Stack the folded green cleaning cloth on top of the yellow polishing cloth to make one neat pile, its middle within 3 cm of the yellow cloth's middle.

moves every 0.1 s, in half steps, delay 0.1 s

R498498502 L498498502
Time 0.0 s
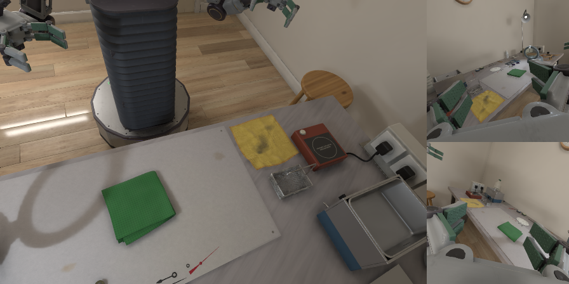C554 R407615388591511461462492408112e342666491 L557599450470506405405486529112e527660566

R498502502 L498500502
R498510502e500514498 L498510502e502514500
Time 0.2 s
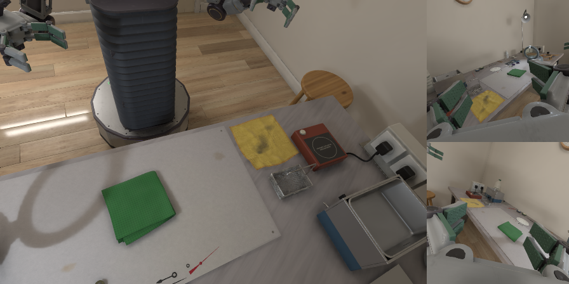C554 R407615388591511461462492408112e342666492 L557599450470506405405486529112e527660566

R498524500e499530496 L498524502e504528497
R500536500e499540496 L500538500e502540498
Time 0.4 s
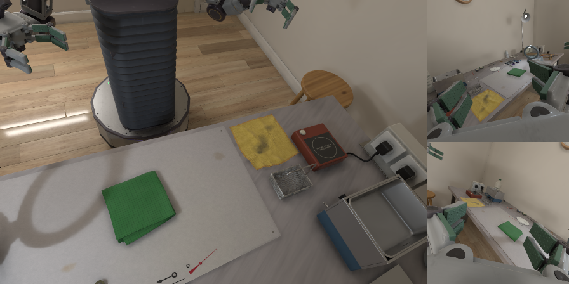C554 R407618388591511461462492408112e342669492 L557602451470506405405486529112e527663566

R500546500e503542504 L500544500e496544501
R498550502e503542508 L498548502e494544503
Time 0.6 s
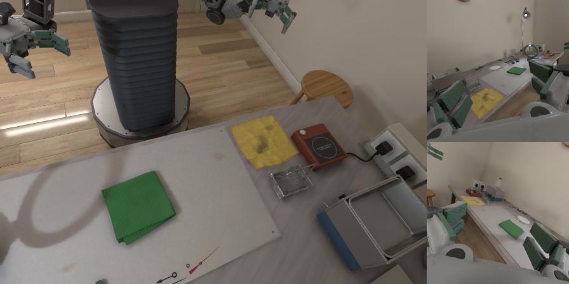C554 R407623388591511461462492408112e342674492 L557608450470506405405486529112e526668566

R498542502e500542502 L498542502e498542500
R498536502e498540498 L498536502e502540500
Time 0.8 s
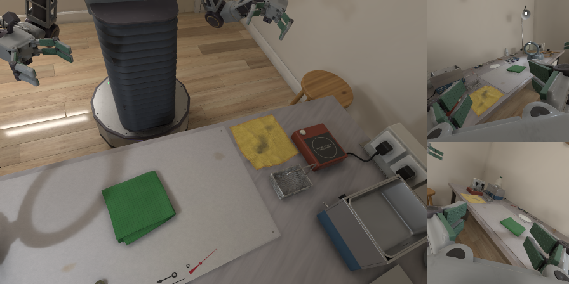C554 R407629388591511461462492408112e342678493 L557613450470506405405486529112e526673566

R498536502e498540498 L498536502e502540500
R498538502e500542498 L498538502e502540500
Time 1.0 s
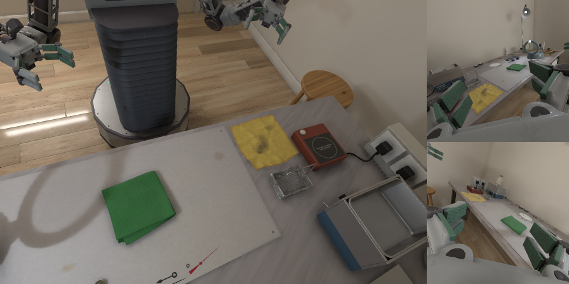C554 R407632388591511461462492408112e342680493 L557616450470506405405486529112e526675566

R498536500e499542496 L498536500e504540497
R498538500e500540498 L498536500e502540498
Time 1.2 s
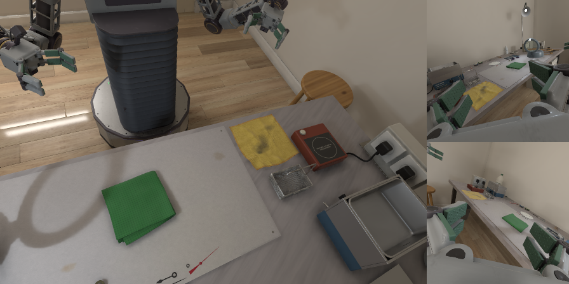C554 R407637388591511461462492408112e342687492 L557622450470506405405486529112e526682566

R498536502e500540498 L498536502e502540500
R500536502e500540498 L498536502e502540500
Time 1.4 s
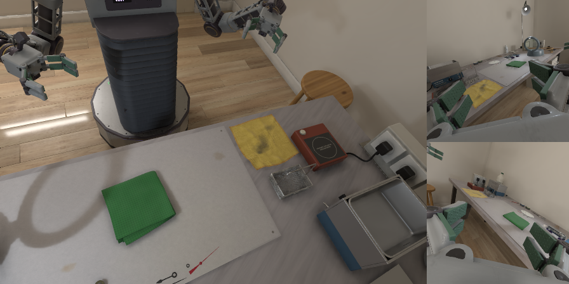C554 R407642388591511461462492408112e342692492 L557626450470506405405486529112e526686566

R500536502e500540498 L500536502e504540499
R498534500e497540496 L500534502e506540497
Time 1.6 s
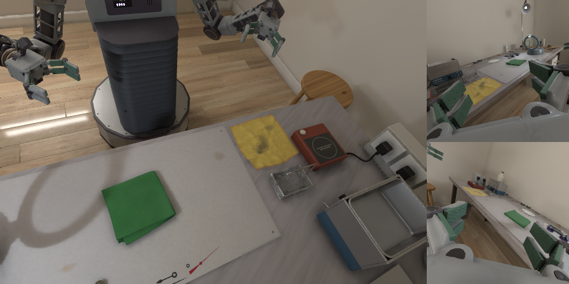C554 R407646388591511461462492408112e342696492 L557631450470506405405486529112e526691566

R498524500e496540488 L498524502e512536496
R498510502e497524490 L498508500e510520497
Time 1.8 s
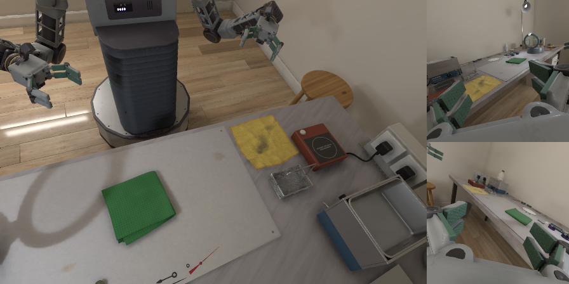C554 R407649388591511461462492408112e342698492 L557634451470506405405486529112e526693566

hold
hold
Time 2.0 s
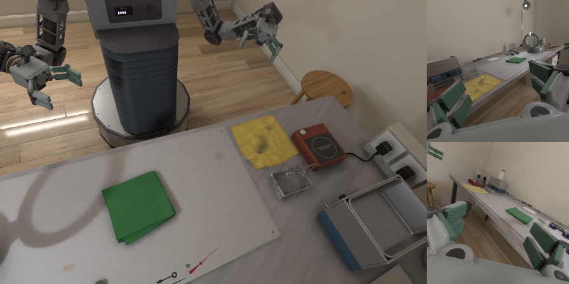C554 R407650388591511461462492408112e342702491 L557634450470506405405486529112e527696565

L498500502
R500500500
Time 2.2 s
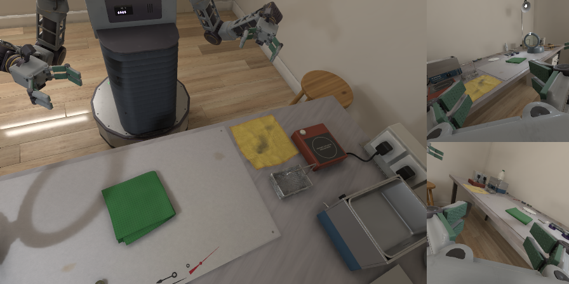C554 R407650388591511461462492408112e342701491 L557634450470506405405486529112e527695565

hold
R507494493497498506500
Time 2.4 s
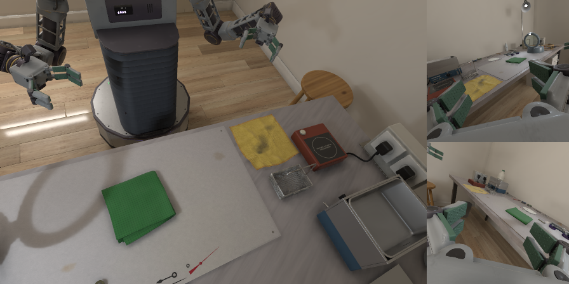C554 R407650388591511461462492408112e342701491 L557634450470506405405486529112e527695565

R518486483492498517500
R532478469488496528500
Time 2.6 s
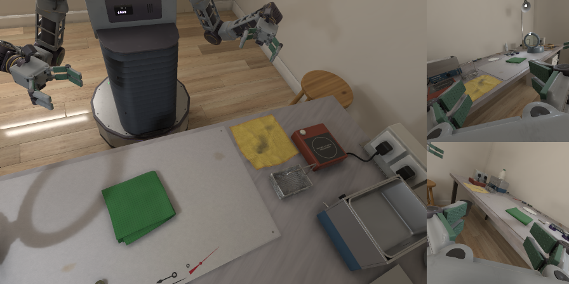C554 R409648386591516462463487408112e339700486 L557634450470506405405486529112e527695565

R547470459485494536500
R550470455485494538500
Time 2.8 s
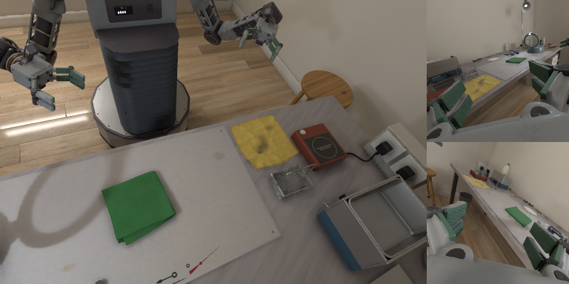C554 R413646383590523463467480408112e336699480 L557634450470506405405486528112e527695565

R544474455485494536500
R541478458486494532500e481444392
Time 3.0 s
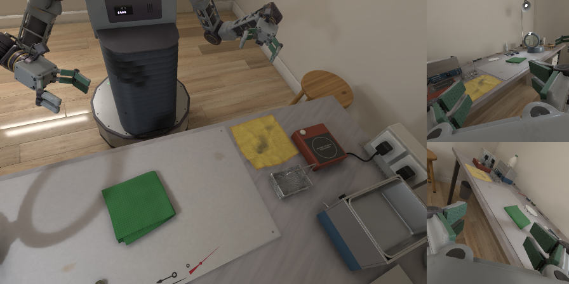C554 R419643378587533463473471408112e331693465 L557634450470506405405486528112e527695565

R539482460488494530500e492444402
R537486462488496528500e486434415
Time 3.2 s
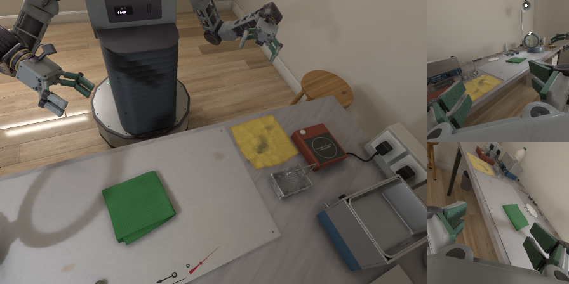C554 R425641372582544464481462410112e328684448 L557634450470506405405486529112e527696565

R535490463488496528500e489432423
R535492463488496528500e510446426
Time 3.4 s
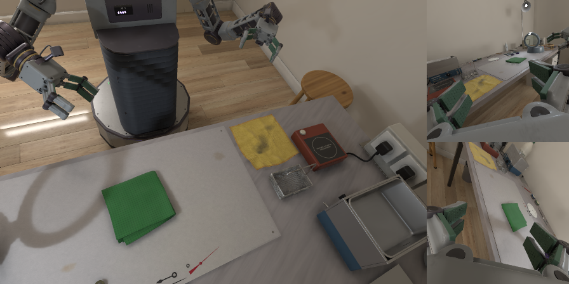C554 R429640368578551463487456411112e327676439 L557634450470506405405486528112e527695566

R539494458488496528500e543470429
R540496456488496528500e570486436
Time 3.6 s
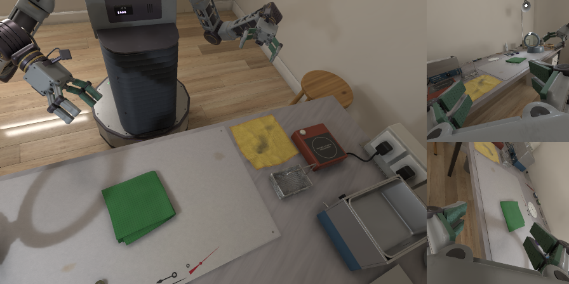C554 R433640363573557462493451413112e331672432 L557634450470506405405486528112e527696566

R542496456488494528492e582492440
R548498451488494530500e589486441
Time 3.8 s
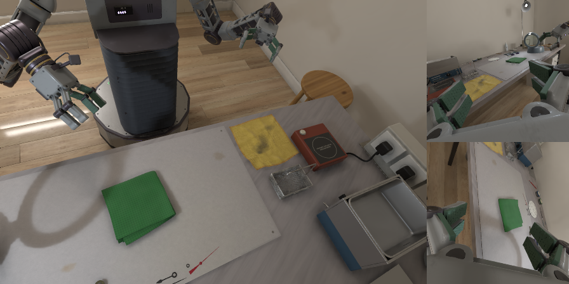C554 R438640358567563461501446416110e340671425 L557634450470506405405486528112e527695566

R553500444486494532500e580468440
R558498439485494534491e570450440
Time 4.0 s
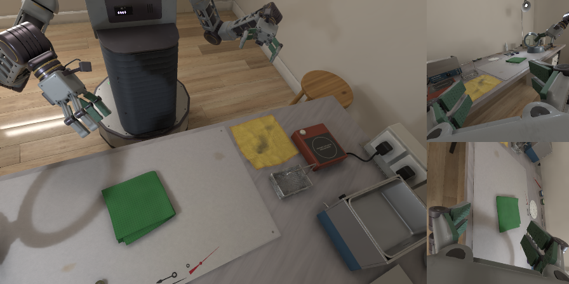C554 R442640353562567460507444418104e345670422 L557634450470506405405486528112e527696566

R561500433483494537500e571442444
R564504426483494539487e578438449
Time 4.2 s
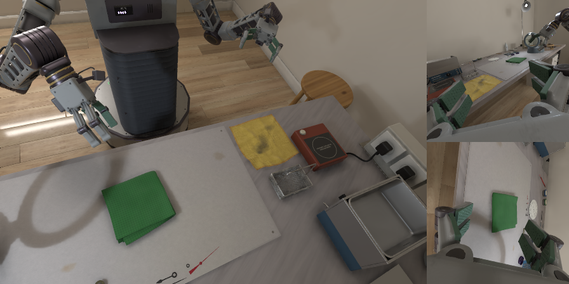C554 R449640346554573457517441421095e353664415 L557634450470506405405486528112e527696566

R564506426483494539500e583438456
R559508431485494534492e578444467
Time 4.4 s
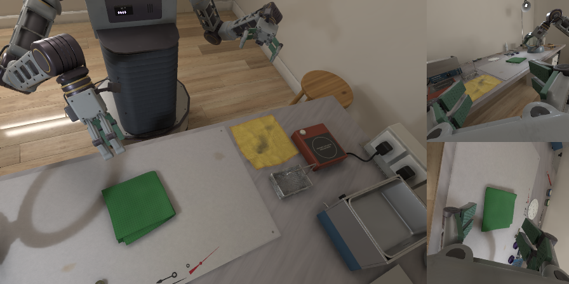C554 R456641337543577454528440425084e361657410 L557634450470506405405486528112e527695566

R545504447487496524500e562458479
R530502466492498515500
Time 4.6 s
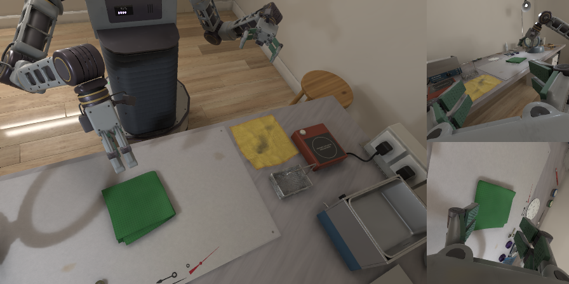C554 R463643329533580450538440430080e372649405 L557634450470506405405486528112e527696566

R514502484495498507500
R504500497
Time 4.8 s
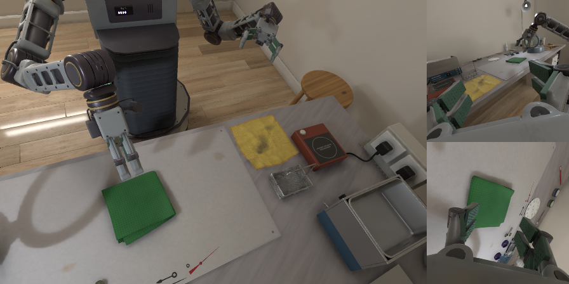C554 R465643327531580449541440431080e375647405 L557634450470506405405486529112e527696566

hold
hold
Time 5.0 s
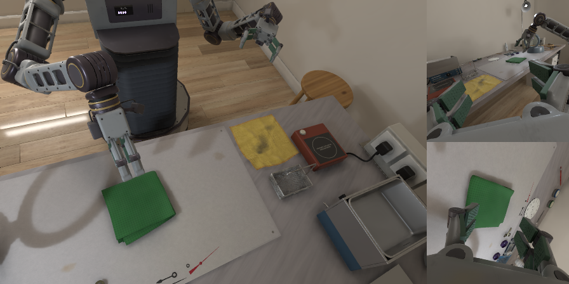C554 R465643327531580449541440431080e375647405 L557634450470506405405486529112e527696566

R498498502500500500500
R498498502500500500486
R503500492
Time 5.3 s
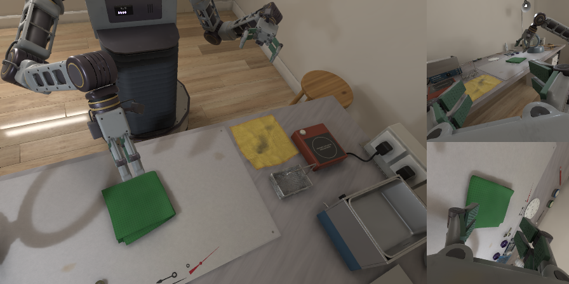C554 R465643327531580449541440431080e375647405 L557634450470506405405486529112e527696566

R509506475500500500466
R515512462498502498500
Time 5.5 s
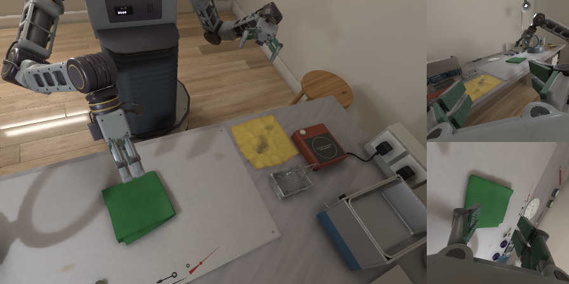C554 R466644325531580449541440431064e375647405 L557634450470506405405486529112e527696566

R520516453498502498473
R523522446496500499500
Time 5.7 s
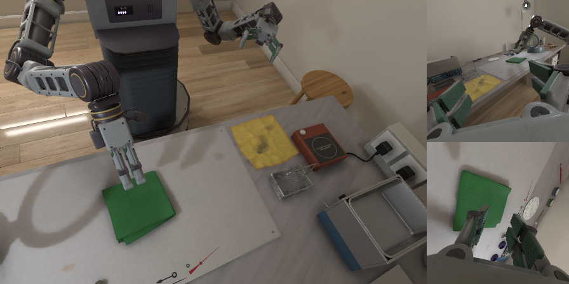C554 R469646319531580448540439431037e380645404 L557634450470506405405486529112e527696566

R524524442495502497473
R527532436494502497500
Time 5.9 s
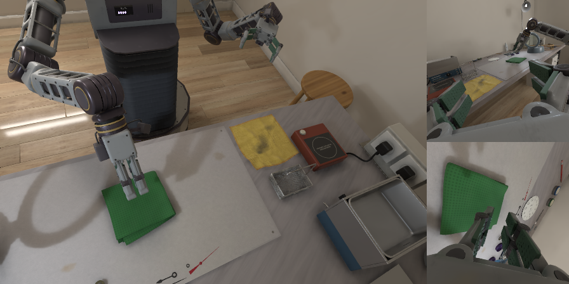C554 R471648314531579447540439432025e381644404 L557634450470506405405486529112e527696566

R532538429491502495500e559484504
R531538433491500495496e560484508
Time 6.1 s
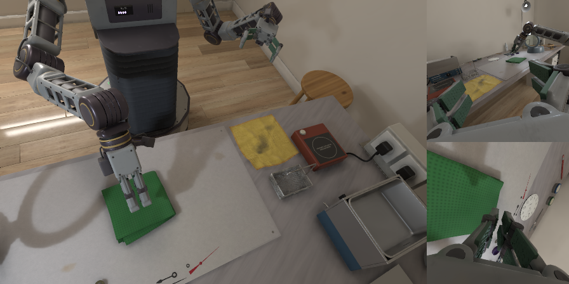C554 R475653307531578445539437433010e386642404 L557634450470506405405486528112e527696566

R528534440491500495500
R525530446491500495495
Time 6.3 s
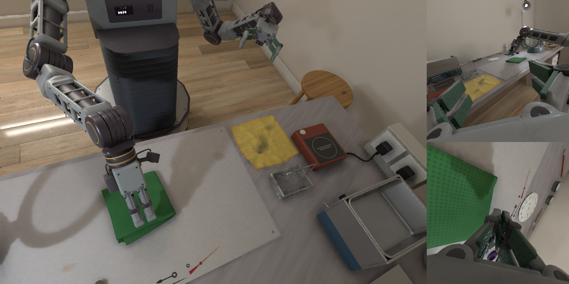C554 R479658298533575443537434435002e396638405 L557634450470506405405486528112e527695566

R522528457491500495500
R518526467491500495500
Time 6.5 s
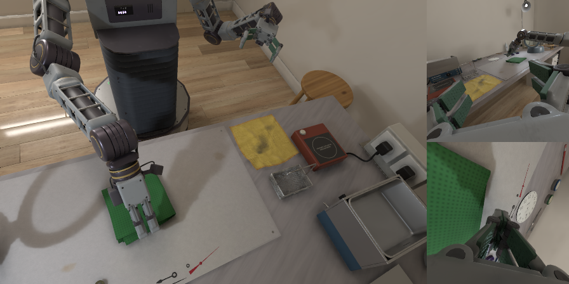C554 R482662293534573441537432437000e401635406 L557634450470506405405486528112e527695566

R514524472491500495500
R511524478
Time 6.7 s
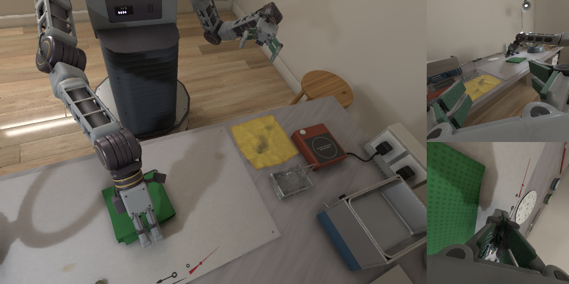C554 R483664290535572440536430438000e403634406 L557634450470506405405486528112e527695566

R503528494
R495528509498502498500
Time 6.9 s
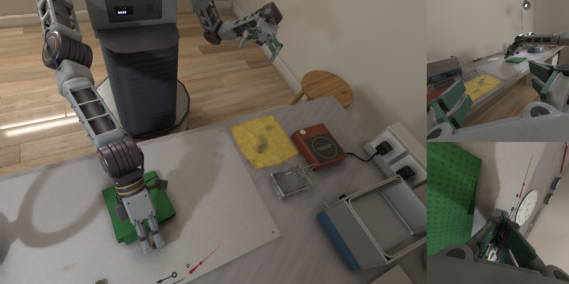C554 R485667288536570439535429439000e408630408 L557634450470506405405486528112e527695566

R483520523500502500500
R478504533504502501500e448540489
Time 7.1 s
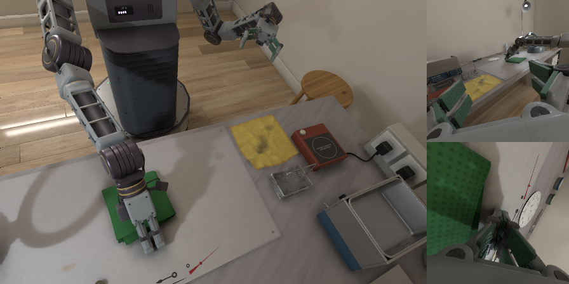C554 R484670290535570438535429439000e404636407 L557634450470506405405486529112e527695566

R474502542509502505500
R470502547513502506500
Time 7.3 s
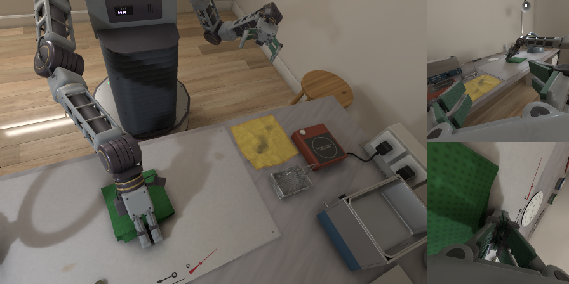C554 R482670293534571439535430438000e401638406 L557634450470506405405486529112e527695566

R467504551515504508500
R465504553517504508500
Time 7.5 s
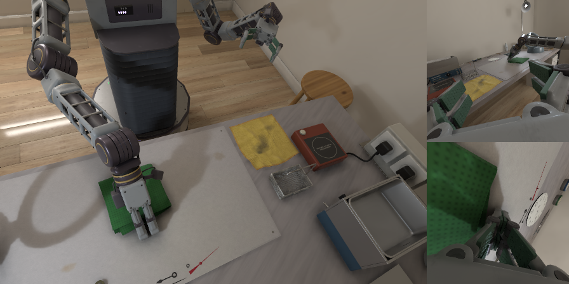C554 R479670297532575442536434434000e395641405 L557634451470506405405486529112e527695566

R464504558517504508500
R466504557515504506500
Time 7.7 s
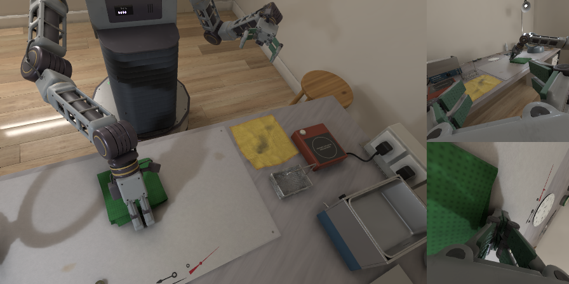C554 R475670303528579446537439430000e390643405 L557634450470506405405486529112e527695566

R468504557513504504500
R466506557511506505500e464526505
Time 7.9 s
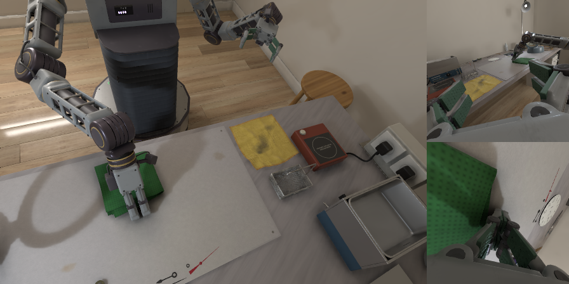C554 R471670311526582449537443427000e383647405 L557634450470506405405486529112e527695566

R466508557506506503500e461532508
R467508555e459532510
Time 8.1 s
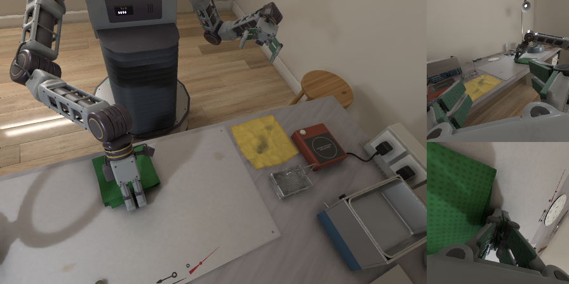C554 R468669315524583450536444425000e381648405 L557634450470506405405486529112e527695566

R469508553504504499500
R474508546504506499500
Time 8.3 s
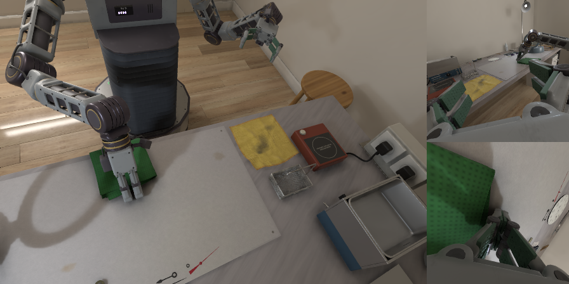C554 R465669322523583450535445424000e373653407 L557634451470506405405486529112e527695566

R479506537
R486496526500502500500
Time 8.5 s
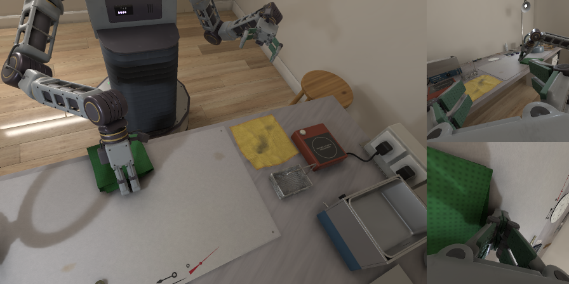C554 R463669325522583450534445424000e372654407 L557634450470506405405486529112e527695566

R492478513
R492458513497498494515
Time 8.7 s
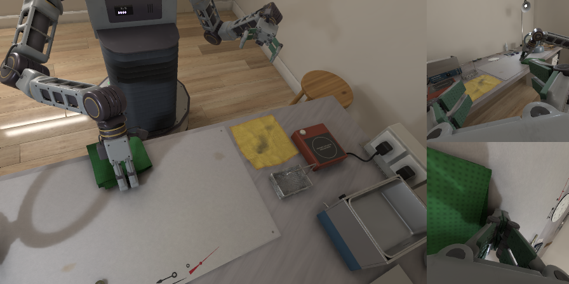C554 R462669328522583449534445424000e369654407 L557634450470506405405486529112e527696566

R482446533494494487500
R472452558493490481533
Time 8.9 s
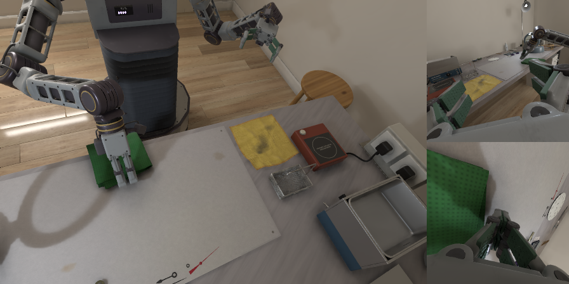C554 R460662331527581448533441426010e365654408 L557634450470506405405486529112e527696566

R464464576493486477500e418534532
R460474586493484477524e409536543
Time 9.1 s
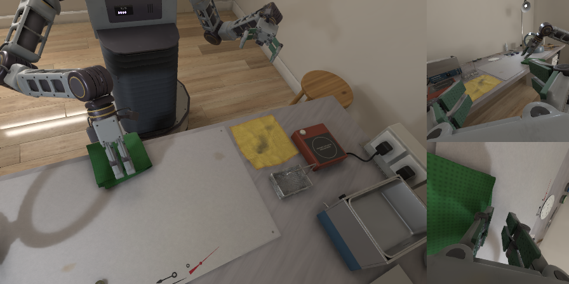C554 R457659336534578447531438428033e360655409 L557634450470506405405486529112e527696566

R458484591493484477500e404530550
R458488591493484479530e403520554
